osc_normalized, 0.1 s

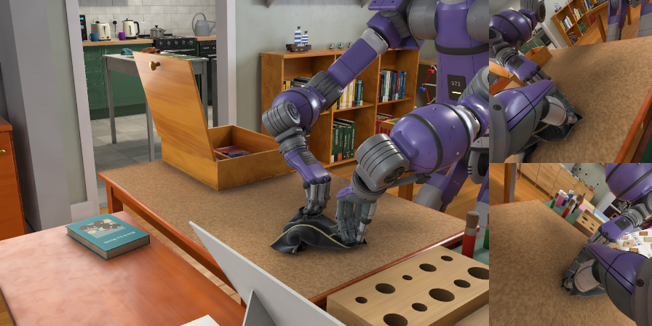R 523 -23 800, 0 0 -100, -4 100 0, 0, tips 16 43 124, 21 57 125, 3 49 125, -12 47 122. L 551 142 800, 0 0 -100, 42 91 0, 0, tips 17 -45 125, 20 -60 125, 4 -50 127, -13 -48 122. Base. Camera 1250 754 1239, -54 -79 -30, -82 57 -1

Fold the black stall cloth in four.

[-0.002, 0.001, 0.026, 0.000, 0.000, 0.000, 1.00, 0.000, 0.000, 0.000, 0.000, 0.000, 0.000, 0.000, 0.000, 0.000, 0.000, 0.000, 0.000, -0.004, -0.005, 0.025, 0.000, -0.001, 0.007, 1.00, 0.000, 0.000, 0.000, 0.000, 0.000, 0.000, 0.000, 0.000, 0.000, 0.000, 0.000, 0.000, 0.000, 0.000, 0.000]
